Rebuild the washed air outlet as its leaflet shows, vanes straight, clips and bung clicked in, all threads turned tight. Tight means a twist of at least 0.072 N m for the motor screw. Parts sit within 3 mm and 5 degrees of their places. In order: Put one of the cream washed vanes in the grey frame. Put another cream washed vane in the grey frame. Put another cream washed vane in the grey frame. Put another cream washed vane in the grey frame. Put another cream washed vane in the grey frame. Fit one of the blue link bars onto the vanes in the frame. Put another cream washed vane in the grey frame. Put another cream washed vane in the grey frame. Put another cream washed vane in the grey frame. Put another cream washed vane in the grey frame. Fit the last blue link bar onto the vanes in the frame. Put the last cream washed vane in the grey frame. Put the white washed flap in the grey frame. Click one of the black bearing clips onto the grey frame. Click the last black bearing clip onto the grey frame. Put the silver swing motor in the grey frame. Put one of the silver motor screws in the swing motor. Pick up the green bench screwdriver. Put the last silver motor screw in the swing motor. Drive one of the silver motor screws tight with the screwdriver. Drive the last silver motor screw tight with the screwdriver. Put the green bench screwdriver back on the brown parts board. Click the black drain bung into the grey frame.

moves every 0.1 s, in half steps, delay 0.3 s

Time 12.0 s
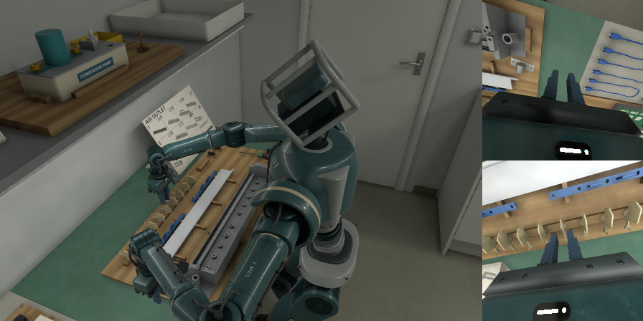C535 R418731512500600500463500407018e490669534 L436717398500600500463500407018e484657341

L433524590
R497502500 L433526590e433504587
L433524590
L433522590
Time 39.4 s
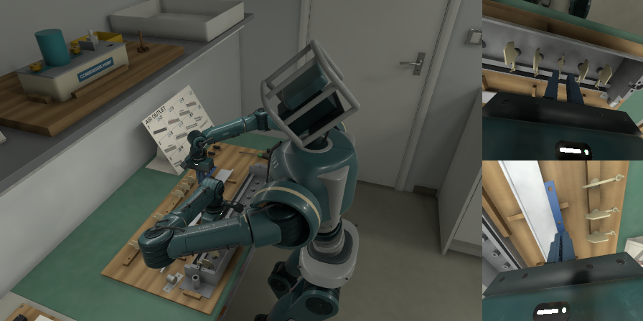C535 R451733544499600499407499538003e520677576 L470730466500600500463500407016e445665397

R517500394 L387500468e510488465
R518500392 L386500477e506492482
R517500394 L384500486e500498500
R517500394 L384500501e493502524
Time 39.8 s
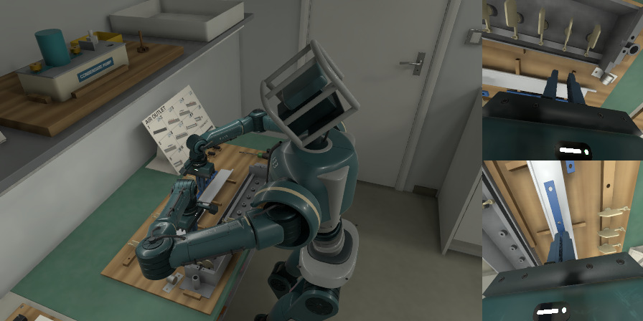C535 R454729524500600500407500538003e514676571 L448727460500600500463500407019e447661386

R517502394 L385500516e486500547
R517502394 L387500527
R517500394 L391504532
R515498393500500500500 L408514532
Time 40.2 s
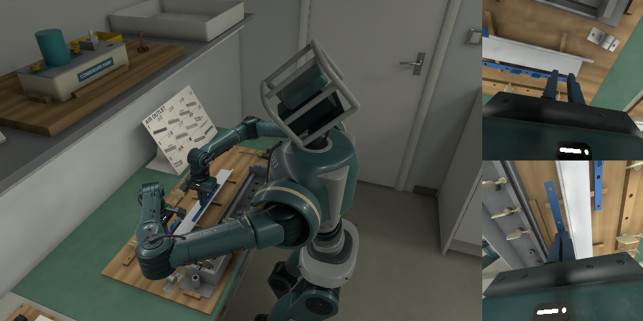C535 R458729498500600500407500538003e503679558 L421727458500600500463500407019e446660389

R516502396 L429526528
R515506407 L458532517
R513512423 L484532508
R508518454 L498520503
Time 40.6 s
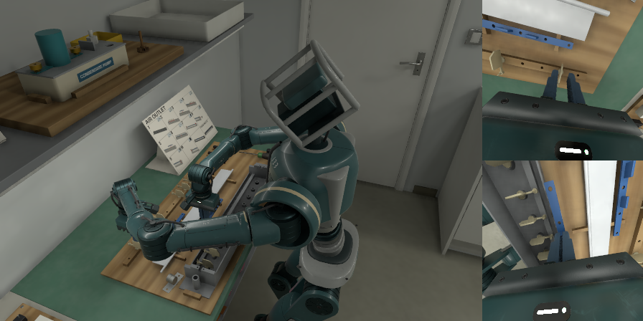C535 R461729478500600500407500538003e497680546 L402729464501600500463500407019e444662400

R502520480500500500500
R501514496
hold
hold
